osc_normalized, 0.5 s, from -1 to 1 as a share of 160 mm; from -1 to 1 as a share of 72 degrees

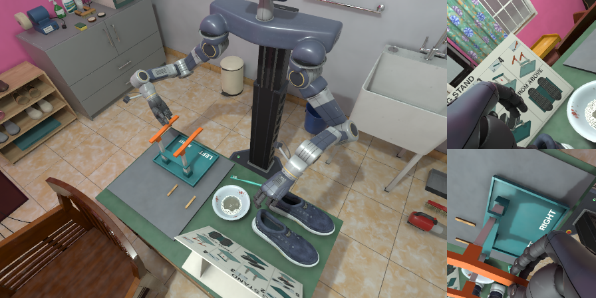R 428 -259 221, 31 94 -14, -13 -10 -99, 10, tips 15 28 125, 24 53 126, 6 54 125, -10 43 56, -22 42 51. L 522 289 202, 24 -9 -97, -91 33 -26, 48, tips 15 -15 124, 24 -78 125, 6 -78 125, -10 -40 66, -21 -39 60. Base. Camera 908 411 1039, -48 -36 -80, -55 84 -5

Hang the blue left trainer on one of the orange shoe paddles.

[-0.050, -0.160, 0.056, 0.000, 0.000, 0.000, 0.07, -0.002, -0.062, -0.004, 0.000, 0.135, -0.001, 0.000, 0.122, 0.006, 0.004, -0.006, 0.037, -0.004, -0.012, 0.036, 0.000, 0.000, 0.000, 0.000, 0.000, 0.000, -0.01, 0.000, 0.000, 0.000, 0.000, 0.000, 0.000, 0.000, 0.000, 0.000, 0.000, 0.000, 0.000, 0.000, 0.000, 0.000, 0.000, 0.000, 0.000]
